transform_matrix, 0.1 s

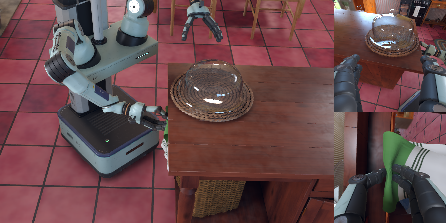R 649 -107 765, 86 51 -8, -6 -6 -100, 11, tips 0 -19 178, 15 14 179, -15 16 180. L 490 258 990, 71 -46 -53, -49 -87 11, 152, tips 0 92 177, 15 -91 178, -15 -91 178. Camera 1574 -1020 2022, -52 52 -68, 67 74 4
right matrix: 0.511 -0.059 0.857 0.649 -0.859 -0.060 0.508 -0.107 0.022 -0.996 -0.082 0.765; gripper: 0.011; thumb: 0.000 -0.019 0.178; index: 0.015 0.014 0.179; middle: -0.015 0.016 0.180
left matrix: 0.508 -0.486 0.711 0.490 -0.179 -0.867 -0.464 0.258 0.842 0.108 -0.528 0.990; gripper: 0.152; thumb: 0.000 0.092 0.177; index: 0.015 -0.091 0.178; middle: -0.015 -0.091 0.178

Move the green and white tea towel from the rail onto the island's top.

right matrix: 0.511 -0.061 0.857 0.645 -0.859 -0.061 0.508 -0.112 0.021 -0.996 -0.084 0.764; gripper: 0.000; thumb: 0.000 -0.006 0.173; index: 0.015 0.007 0.176; middle: -0.015 0.004 0.176
left matrix: 0.508 -0.485 0.712 0.490 -0.180 -0.868 -0.464 0.257 0.842 0.108 -0.528 0.991
